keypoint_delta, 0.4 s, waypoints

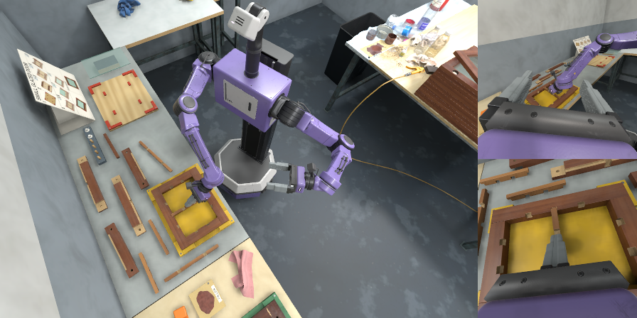R -202 1129 338, -60 69 -41, -55 1 83, 0. L 149 834 363, -98 7 16, 18 31 94, 94. Base. Camera 1179, 3 89 46, 100 -3 0

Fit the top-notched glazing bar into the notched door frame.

R490471507519505482495504514 L498501496500500500500501500 B500500500
